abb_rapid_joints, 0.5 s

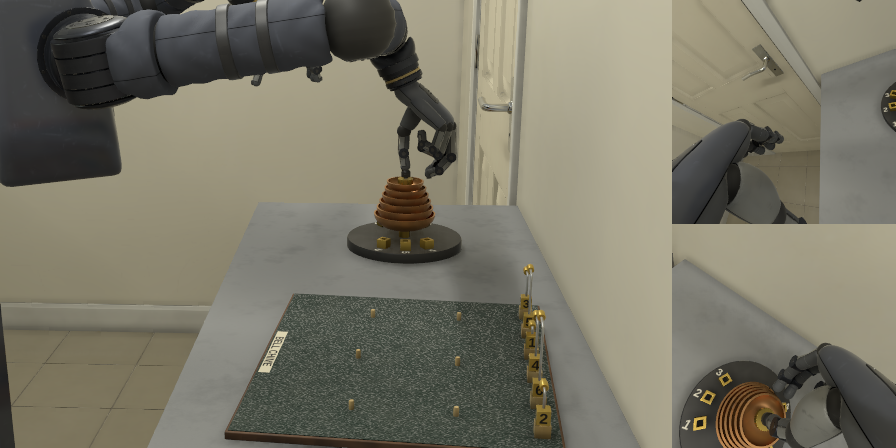R joints 102 37 -104 96 74 -84 96, 580 -183 137, -17 14 -98, 79 -57 -22, 24, tips 14 26 124, 24 65 125, 6 65 125, -10 40 66, -22 39 59. L joints 95 39 -74 122 66 -99 78, 483 105 248, 0 0 -100, -100 0 0, 96, tips 15 12 123, 21 -106 124, 4 -106 125, -13 -107 122, -28 -104 102. Torso joints 695. Base. Camera -248 -1460 491, 45 85 -29, 88 -47 0
T_ROB_R: MoveAbsJ [102.1,37.4,-104.2,96.1,74.5,-83.7,95.8], vmax, fine, tool0;
T_ROB_R: g_MoveTo 24.2;
T_ROB_R: Set_thumb [14.0,26.1,124.4];
T_ROB_R: Set_index [23.5,65.1,125.0];
T_ROB_R: Set_middle [5.9,65.5,125.3];
T_ROB_R: Set_ring [-9.6,40.1,65.9];
T_ROB_R: Set_little [-21.6,39.1,59.3];
T_ROB_L: MoveAbsJ [94.5,38.8,-73.5,122.3,66.3,-98.8,78.0], vmax, fine, tool0;
T_ROB_L: g_MoveTo 96.0;
T_ROB_L: Set_thumb [15.1,12.0,123.1];
T_ROB_L: Set_index [21.1,-105.7,124.2];
T_ROB_L: Set_middle [4.0,-106.2,125.3];
T_ROB_L: Set_ring [-12.5,-106.9,121.5];
T_ROB_L: Set_little [-28.1,-104.4,102.2];
Set_torso [694.6];
Set_base [0.0,0.0,0.0];

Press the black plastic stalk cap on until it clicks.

T_ROB_R: MoveAbsJ [100.5,37.1,-104.9,95.2,73.2,-82.3,95.7], vmax, fine, tool0;
T_ROB_R: g_MoveTo 12.5;
T_ROB_R: Set_thumb [16.2,30.7,124.2];
T_ROB_R: Set_index [23.5,65.2,125.0];
T_ROB_R: Set_middle [5.9,65.5,125.2];
T_ROB_R: Set_ring [-9.6,40.2,65.3];
T_ROB_R: Set_little [-21.3,39.0,58.8];
T_ROB_L: MoveAbsJ [94.4,38.5,-73.7,121.6,66.1,-98.6,77.7], vmax, fine, tool0;
